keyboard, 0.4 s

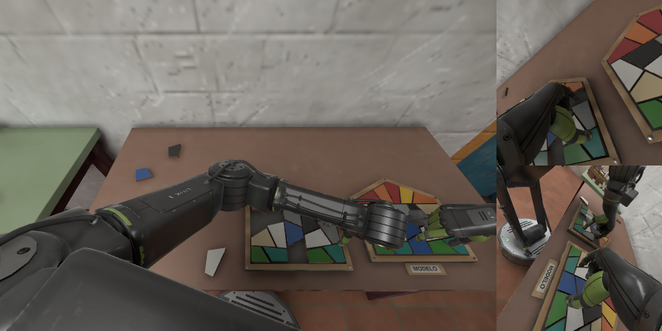R 476 525 169, 0 100 0, -99 0 13, 44, tips 15 6 125, 15 87 125, 6 44 74, -10 40 66, -21 39 59. L 239 559 212, 1 99 -15, 14 -15 -98, 44, tips 15 -6 124, 15 -87 126, 6 -44 74, -10 -40 66, -22 -39 60. Base. Camera 606, 0 79 62, 100 0 0

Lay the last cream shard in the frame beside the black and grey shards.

L> a36 r12 w17 i1 e23
